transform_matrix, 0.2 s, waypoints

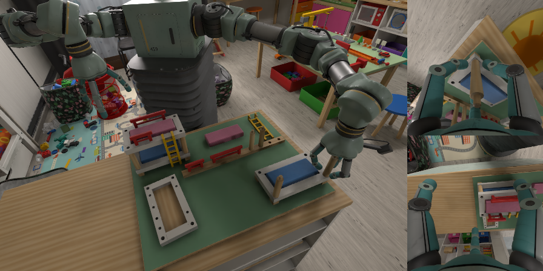R 448 -63 267, 0 0 -100, 0 100 0, 142, tips 0 -82 147, 71 41 147, -71 41 147. L 459 635 82, 2 0 -100, 94 33 2, 31, tips 0 24 146, 20 -12 146, -20 -12 146. Base. Camera 900 417 611, -68 -25 -69, -25 96 -10
right matrix: -1.000 0.002 -0.003 0.448 0.002 1.000 0.000 -0.063 0.003 0.000 -1.000 0.267; gripper: 0.142; thumb: 0.000 -0.082 0.147; index: 0.071 0.041 0.147; middle: -0.071 0.041 0.147
left matrix: -0.329 0.944 0.020 0.459 0.944 0.330 -0.001 0.635 -0.008 0.019 -1.000 0.082; gripper: 0.031; thumb: 0.000 0.024 0.146; index: 0.020 -0.012 0.146; middle: -0.020 -0.012 0.146
base: 0.000 0.000 0.000

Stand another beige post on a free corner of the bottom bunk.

right matrix: -1.000 0.002 -0.002 0.448 0.002 1.000 0.001 -0.063 0.002 0.001 -1.000 0.267
left matrix: -0.330 0.944 0.021 0.459 0.944 0.330 -0.001 0.635 -0.007 0.019 -1.000 0.123; gripper: 0.034; thumb: 0.000 0.025 0.147; index: 0.022 -0.012 0.147; middle: -0.021 -0.013 0.146
